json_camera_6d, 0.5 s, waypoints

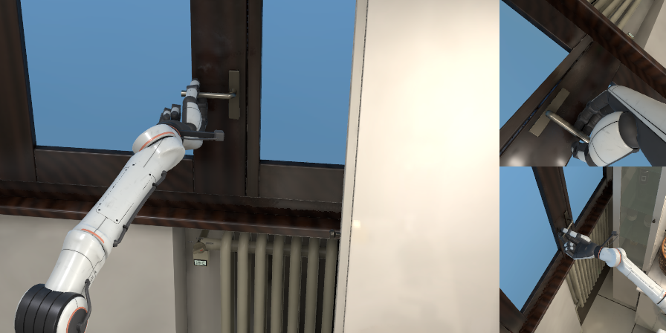R -123 -168 1893, 11 -82 55, 5 56 83, 18, tips 21 47 177, 34 88 178, 9 83 178, -14 57 94, -30 56 84. Camera 2315, 1 -90 -44
{"arm": {"position": [-0.123, -0.168, 1.893], "rotation": [0.993, 0.061, -0.106, 0.054, 0.562, 0.825], "gripper": 0.018, "thumb": [0.021, 0.047, 0.177], "index": [0.034, 0.088, 0.178], "middle": [0.009, 0.083, 0.178], "ring": [-0.014, 0.057, 0.094], "little": [-0.030, 0.056, 0.084]}}

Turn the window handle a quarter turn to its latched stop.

{"arm": {"position": [-0.122, -0.173, 1.897], "rotation": [0.992, 0.042, -0.115, 0.072, 0.562, 0.824], "gripper": 0.000, "thumb": [0.021, 0.057, 0.177], "index": [0.034, 0.080, 0.178], "middle": [0.009, 0.074, 0.178], "ring": [-0.014, 0.057, 0.093], "little": [-0.030, 0.056, 0.084]}}
